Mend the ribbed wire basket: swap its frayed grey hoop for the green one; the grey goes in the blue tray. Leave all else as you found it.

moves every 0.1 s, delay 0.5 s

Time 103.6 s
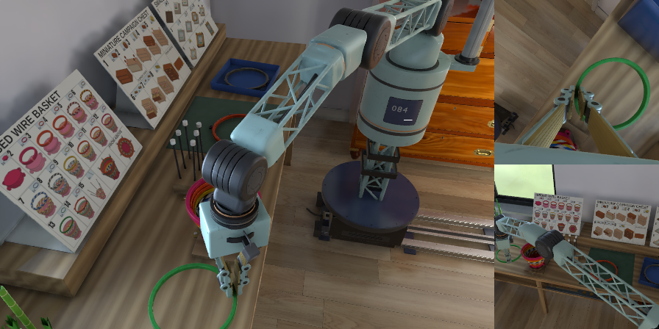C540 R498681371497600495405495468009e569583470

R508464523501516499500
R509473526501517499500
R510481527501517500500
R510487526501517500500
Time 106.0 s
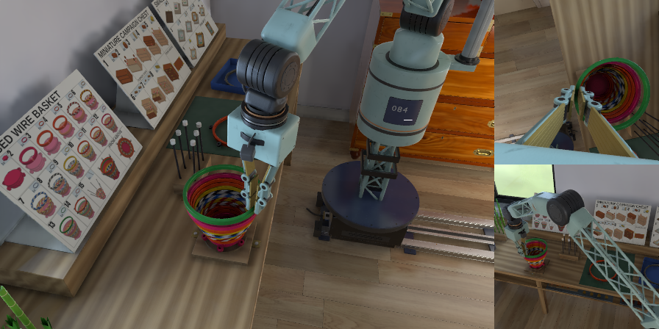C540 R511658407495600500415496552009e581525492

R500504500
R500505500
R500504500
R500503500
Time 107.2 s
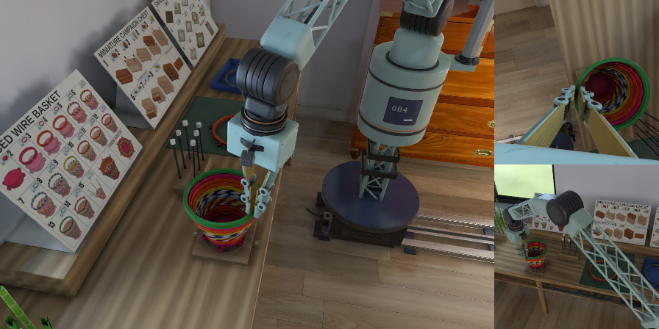C540 R511662407495600500415496552010e580527492

R501488500
R501475502
R499468511
R496473523
R492488538500501499500
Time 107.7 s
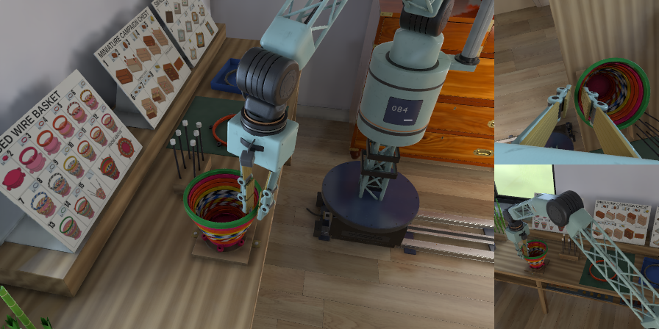C540 R511662407495600500415496552027e580527492

R491500548500502499500
R489509552501502499500
R490509552501502499500
R489508552501502499500
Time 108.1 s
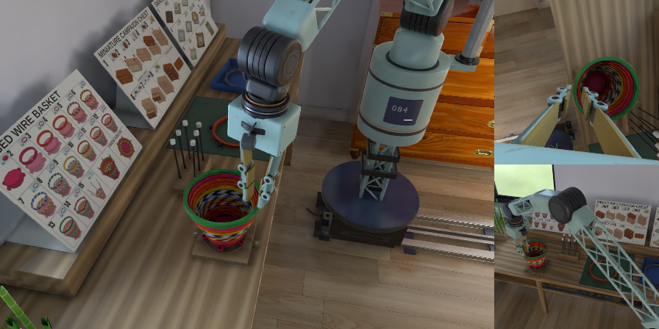C540 R510651412495600500415495552027e582519497

R490509552501502499500
R490509552
R490509552502502499500
R490508553502502499500
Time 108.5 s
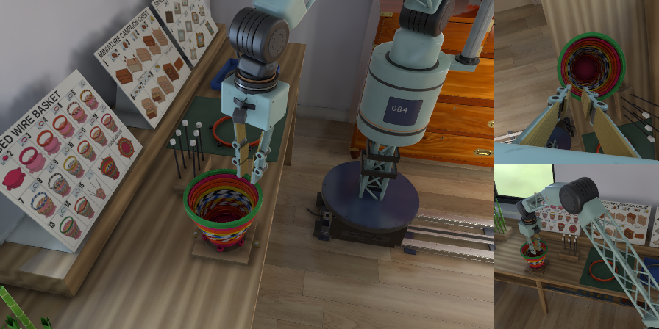C540 R506653433495600499416496554027e579510509

R489509553501502499500
R489509552
R490509552502502499500
R490510552502502499500
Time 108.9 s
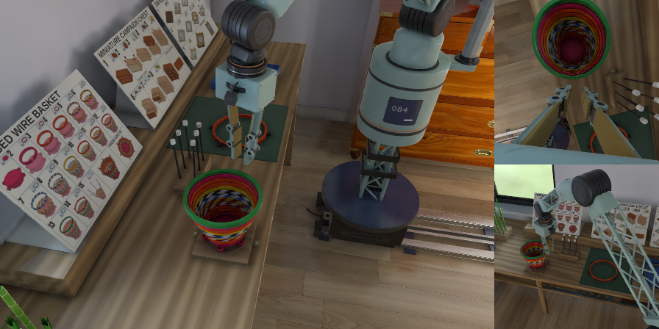C540 R501656455496600499417497556027e576504521

R490509552
R489508553501502500500
R490508552
R490509552502502499500
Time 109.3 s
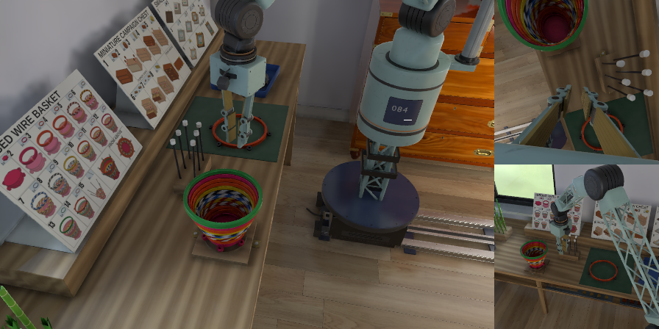C540 R497661477497600499419498558027e572500532

R490510552502502499500
R489510552
R490508552501502500500
R490509553
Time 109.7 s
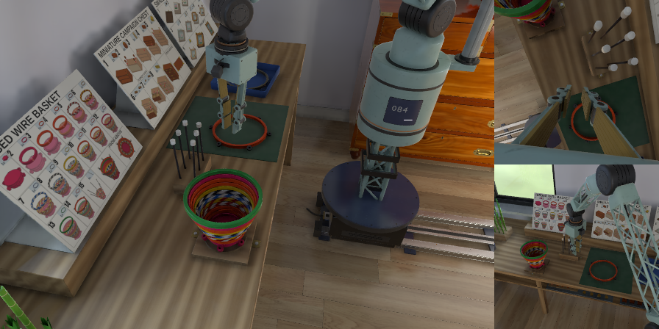C540 R492664500498600499420499560027e567497544

R489509553502502500500
R490510553502502499500
R489510552
R490515550501501500500
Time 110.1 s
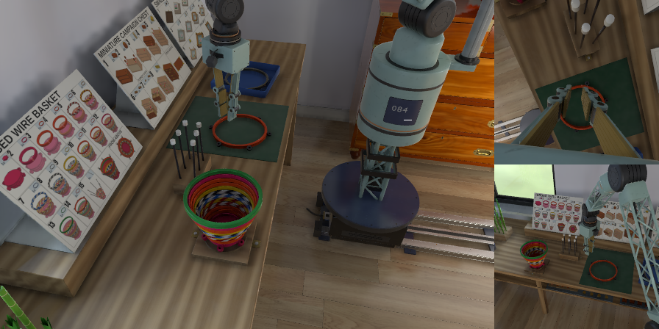C540 R487668522499600499422500562027e562497555

R491522545501502500500
R493534533
R496541520
R499537509
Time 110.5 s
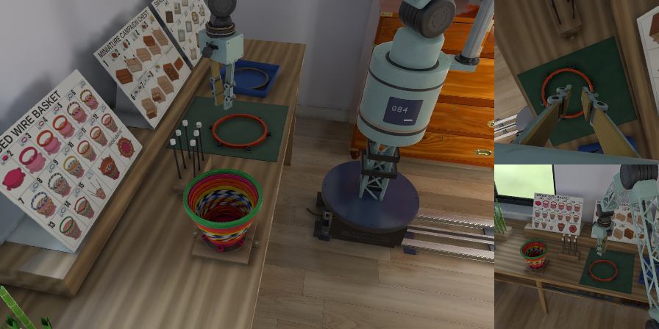C540 R483672544500600499423501564027e556498567

R500526503502500501500
R500512499
hold
hold
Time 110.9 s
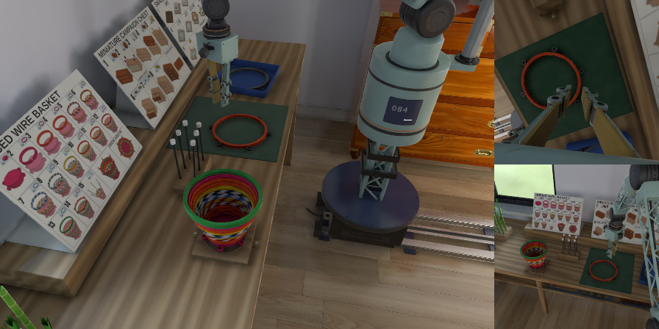C540 R480688560501600499424502565027e547505575

R500500500
hold
R500501500
hold
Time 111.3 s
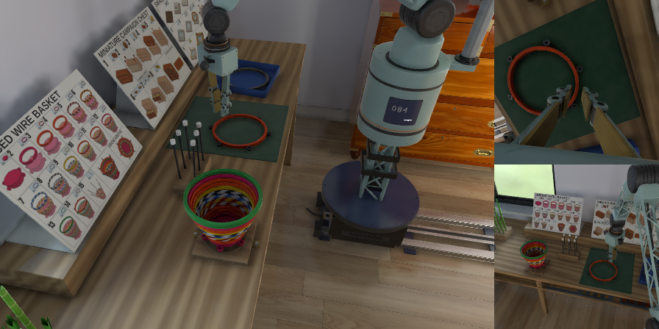C540 R480692560501600500424501565027e543510574

hold
R500509499
R500518499
R499523499
R500519499
R500511500
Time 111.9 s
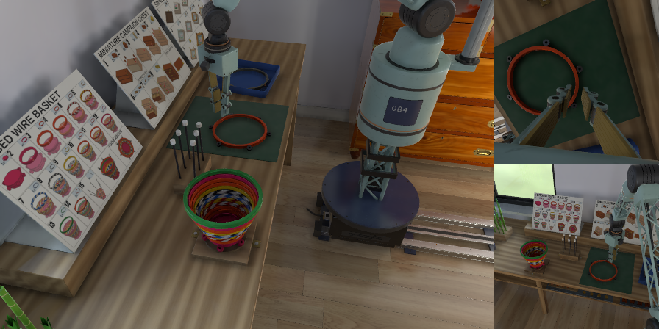C540 R480693560500600500424500565027e543510573

hold
hold
R500500499500500500473
hold
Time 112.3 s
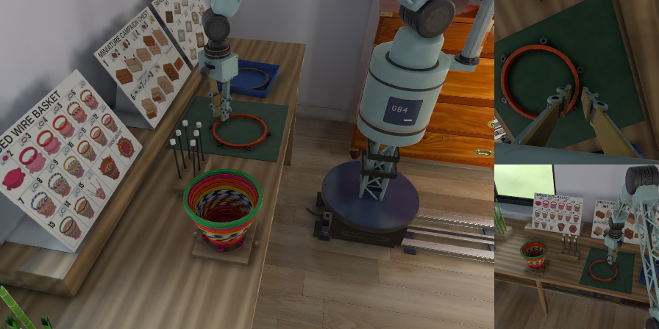C540 R479700559501600500424500565027e539515572

R500500500
hold
hold
hold
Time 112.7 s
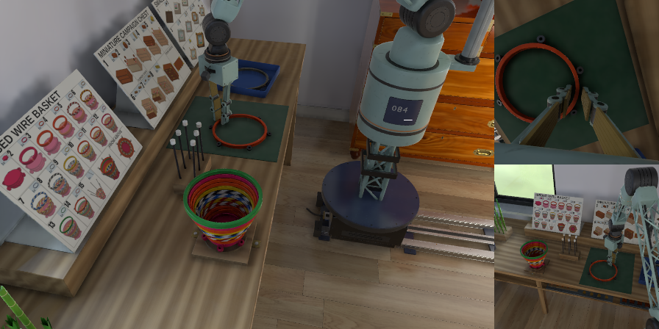C540 R479701559500600500424500565027e538515572

hold
hold
hold
hold
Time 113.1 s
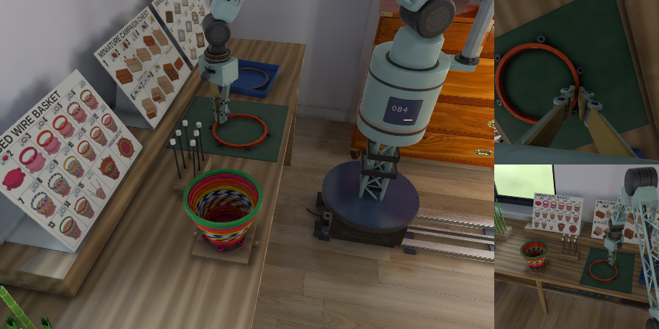C540 R479701559500600500424500565009e538516572

R501499500
hold
R500499500
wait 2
R500490500
R500481500
R501477500
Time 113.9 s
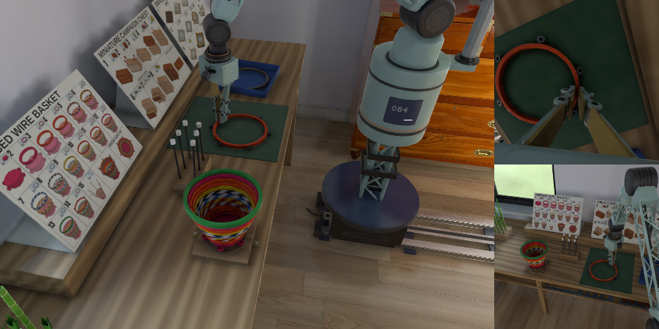C540 R480701559500600500424500565009e539515572

R500482500
R500490500
hold
hold
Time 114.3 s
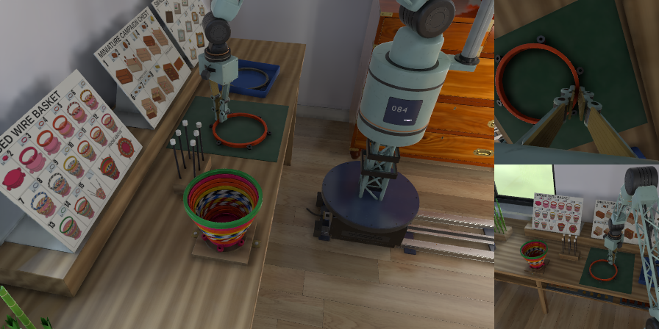C540 R480697559500600500424500565009e541513572

R500500500
R500497500
R500487500
R500474499
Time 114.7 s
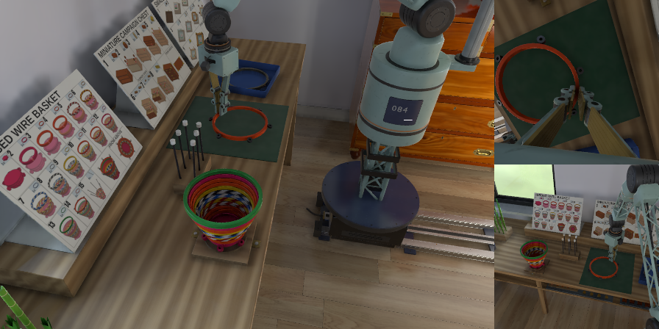C540 R480692559500600500424500565009e543509573

R501460497
R500452493500501500500
R501449488500502499500
R500450483500502499500
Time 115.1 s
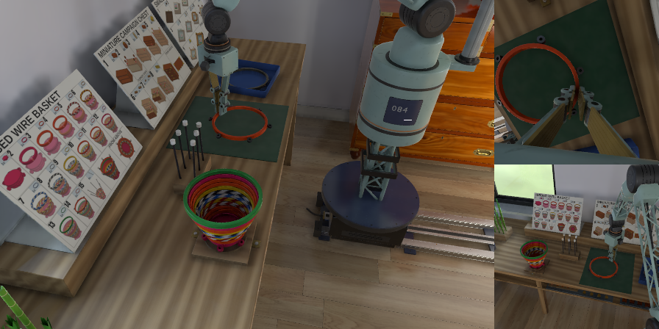C540 R480689559500600500424500565009e544508573

R500454476500503498500
R500457469500504498500
R501464462500505499500
R501470457499505499500
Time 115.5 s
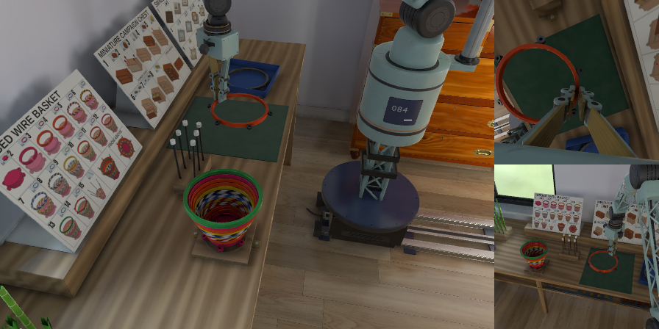C540 R480669556499600500425499567009e555497574

R501478452499506499500
R500484449499506499500
R500491447499506500500
R501495446498506500500
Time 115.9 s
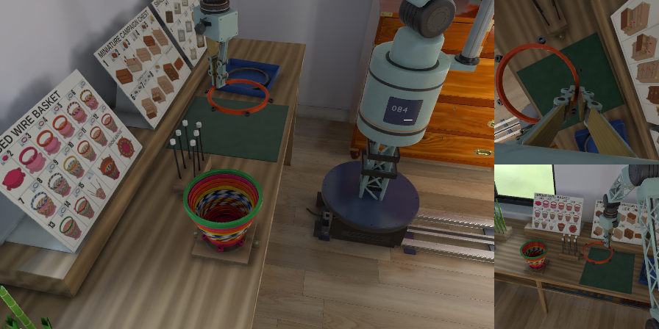C540 R480651542500600501430499571009e565490569

R501498445498507500500
R501500446498507500500
R501500446498506500500
R501501446498506500500
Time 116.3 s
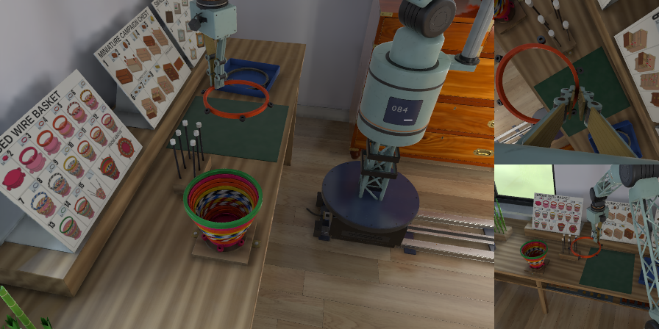C540 R480645523500600501436499577009e568491559

R501501446498507500500
R500501446498507500500
R500501446498506500500
R501500447498506500500
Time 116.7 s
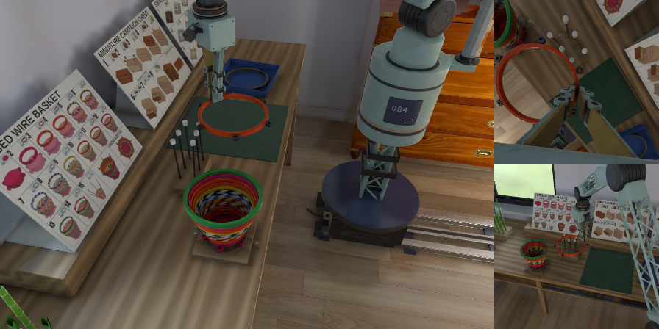C540 R481645497500600501445499583009e568496547

R501501446498507500500
R501501447498507500500
R501501446498506500500
R501502448498506501500
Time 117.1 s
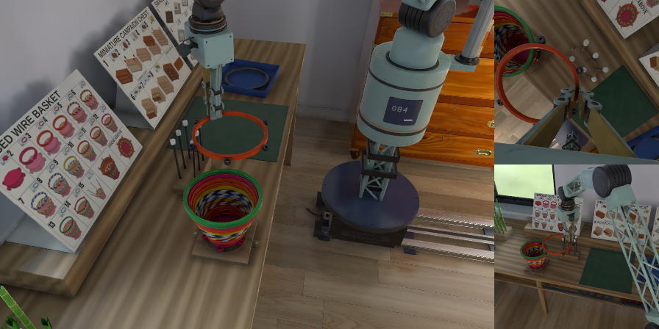C540 R482645477501600501453499588009e566503534

R501511460498505501500
R500521473498503501500
R499525487497501500500
R500521496
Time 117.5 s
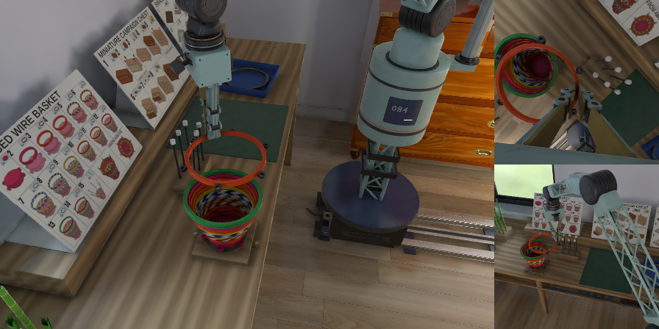C540 R482645452502600501463500593009e565512521

R500513502
hold
hold
hold
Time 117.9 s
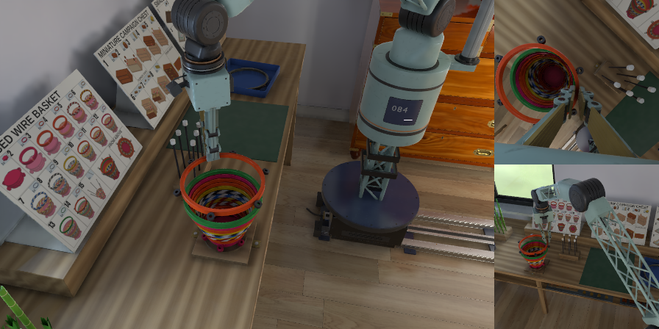C540 R483652442501600501467499594009e564521513

R500501500
R500502500
R499504500
R499506500
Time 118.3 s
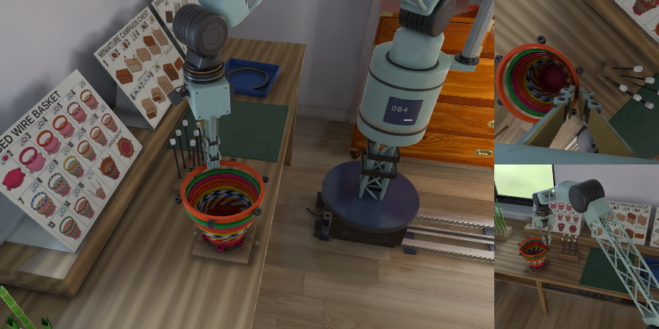C540 R483655442501600499467501594009e563521513

R500506500
R500505500
R500505500
hold
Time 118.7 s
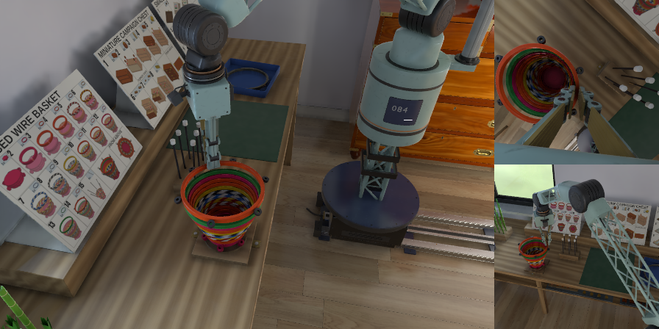C540 R483656442501600499467501594009e563522513

hold
hold
hold
R500500500500500500518
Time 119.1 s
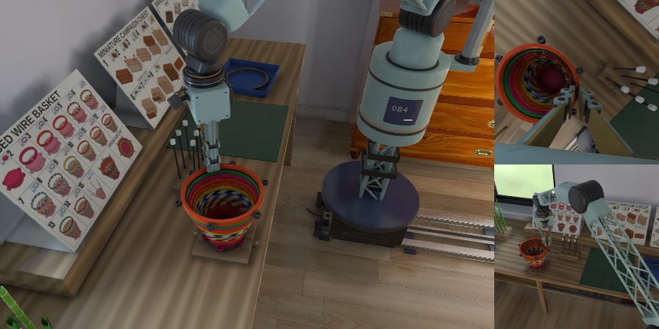C540 R482658442501600499467501594009e562523512

hold
hold
hold
hold
hold
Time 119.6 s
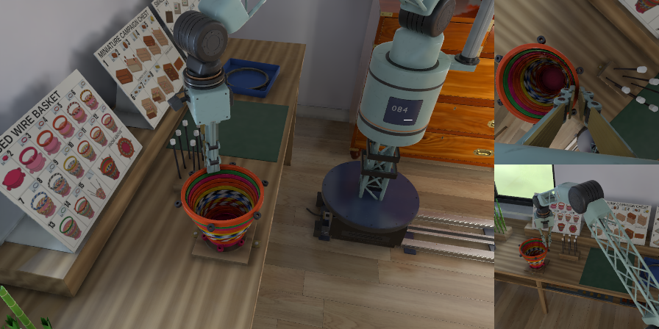C540 R482659442501600499467501594009e562523512

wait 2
R500488501
R500477504500500501500
R497474518499499503500
R493481534498497505500
R491487546497495506500
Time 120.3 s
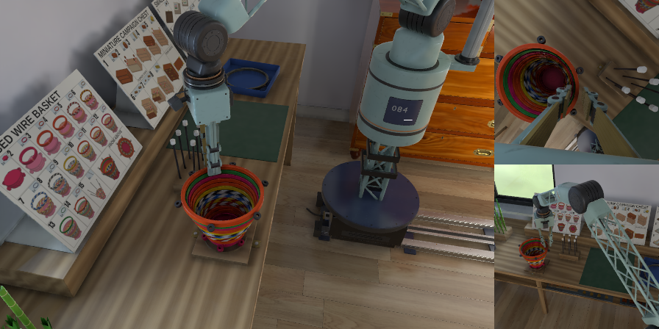C540 R482659442501600499467501594027e562523512

R491490551497495506500
R491493550498495507500
R490494550498495507500
R491492551498496507500
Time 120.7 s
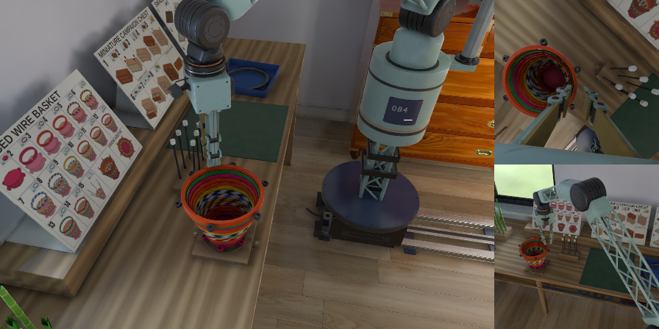C540 R482651447498600498465501594027e566514519

R491494551499496507500
R491499545499496506500
R490506537499496505500
R491514522500498503500
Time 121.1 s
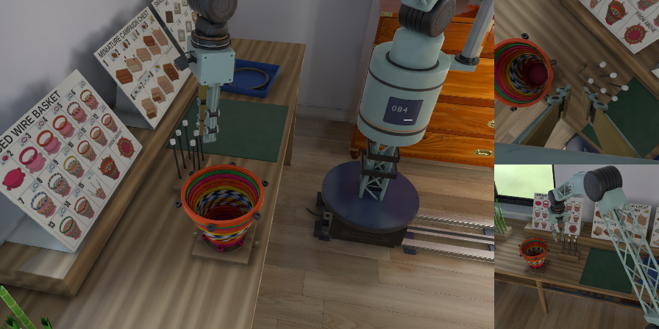C540 R477647468488599492458502591027e570500535

R494517506
R497512498
hold
hold
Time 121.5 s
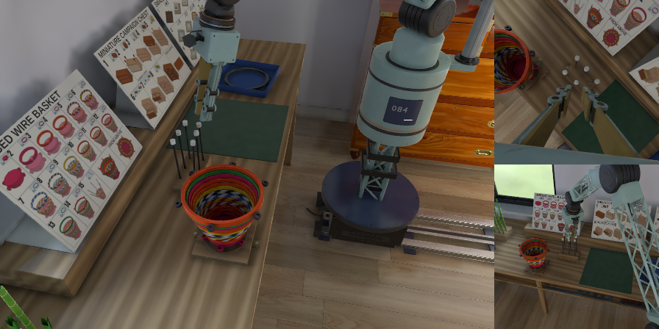C540 R473646488479597487452501588027e572492547

hold
hold
hold
R498508499
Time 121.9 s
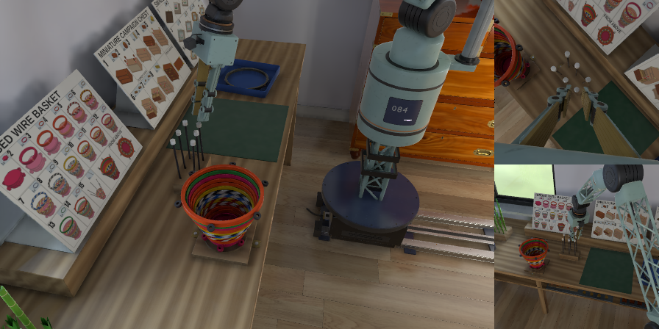C540 R471651491478597487451500587027e569494547

R496517497
R495521497
R496517497
R498509499
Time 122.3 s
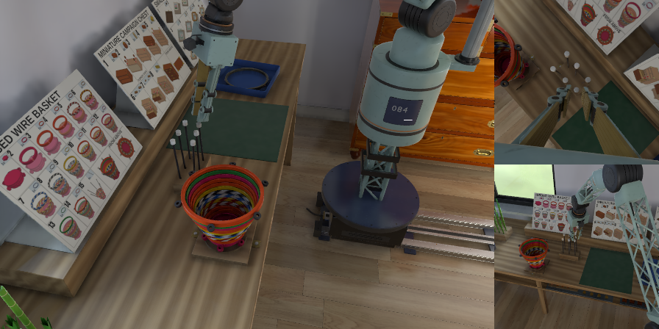C540 R471651491478597487451500587027e569494547

hold
hold
R501499500500500501473
hold
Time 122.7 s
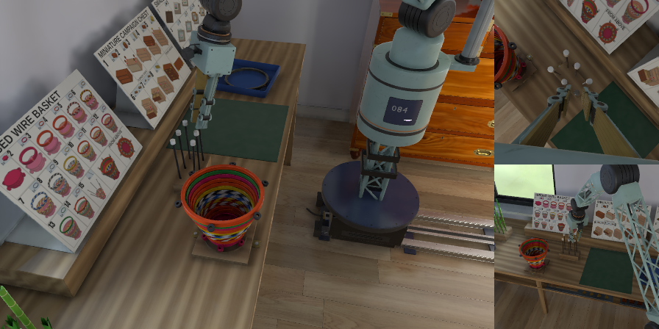C540 R469659490478597488451500587027e565499544

R500500500500500500500
hold
hold
hold
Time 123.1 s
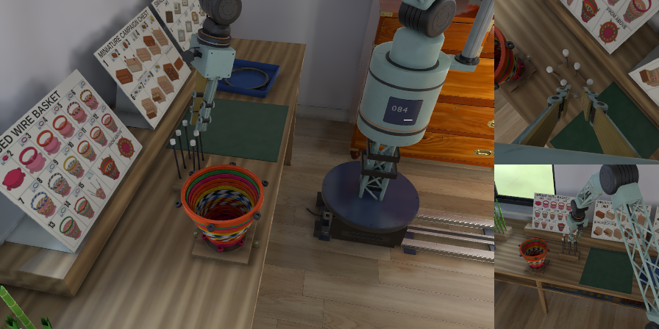C540 R469659490477597488451500587027e565499544

hold
hold
R501492500
R502484501
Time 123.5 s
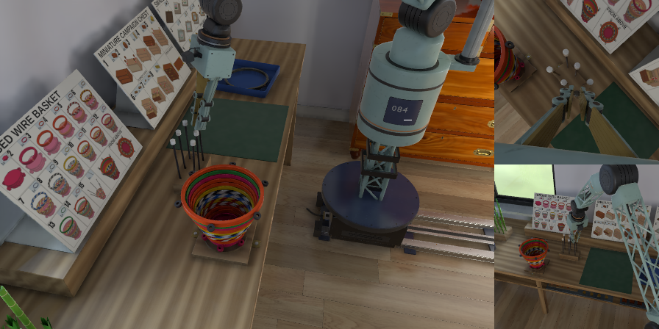C540 R469659490477597488451500587013e565499544

R503478501
R502478501
R501477500
R500476500
R499480500
R499484500
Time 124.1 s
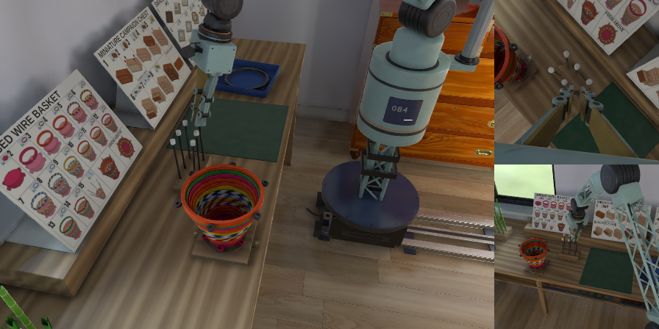C540 R470653490477596487451500587013e568496546

R500490500
hold
hold
hold
